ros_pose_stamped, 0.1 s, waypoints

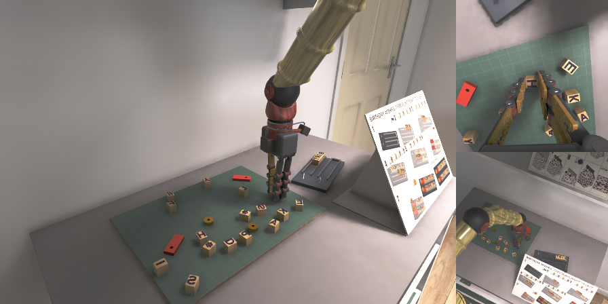R 627 -242 39, 0 0 -100, -92 39 0, 24. Base. Camera 307 345 445, 59 -70 -40, -77 -64 -1
pose: {position: {x: 0.6270, y: -0.2421, z: 0.0388}, orientation: {x: 0.554, y: -0.833, z: 0.001, w: 0.001}}
gripper: {position: 0.0236}
base: {forward: 0.0000, left: 0.0000, turn_left: 0.000}

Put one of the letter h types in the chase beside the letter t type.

pose: {position: {x: 0.6273, y: -0.2447, z: 0.0663}, orientation: {x: 0.554, y: -0.833, z: 0.002, w: 0.001}}
gripper: {position: 0.0206}
base: {forward: 0.0006, left: 0.0001, turn_left: 0.001}
